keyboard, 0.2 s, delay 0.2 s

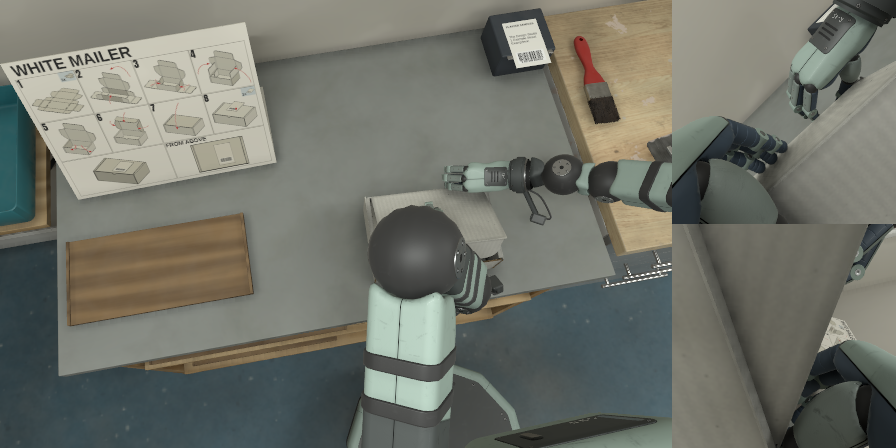R 232 940 393, -40 83 38, -92 -35 -19, 20, tips 12 23 105, 17 55 105, 3 55 105, -11 55 102. L 179 894 269, 14 96 23, 11 21 -97, 81, tips 13 10 103, 18 -85 106, 3 -85 105, -10 -85 102. Base. Camera 1006, -1 95 31, 100 1 0

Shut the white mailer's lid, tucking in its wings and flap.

L> d2 f3 s1 i2 x14 middle 0 1 0
